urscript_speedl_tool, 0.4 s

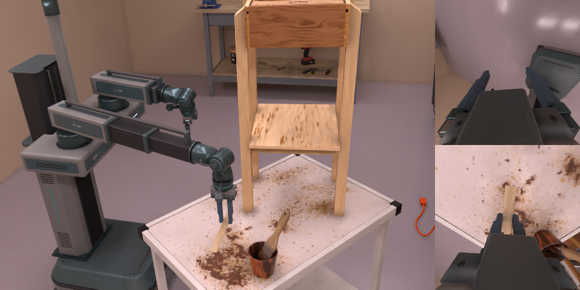R -38 1001 1272, 0 100 1, 96 0 -27, 21. L -194 966 1908, -6 86 51, -8 50 -86, 80. Camera 1096, -3 49 87, 100 7 0

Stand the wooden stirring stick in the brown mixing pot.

speedl(in_tool([-0.010, 0.009, 0.000, -0.05, 0.11, 0.06]), a=5) # right
rq_move(199) # right
speedl(in_tool([0.000, 0.000, 0.000, 0.00, 0.00, 0.00]), a=5) # left
rq_move(0) # left
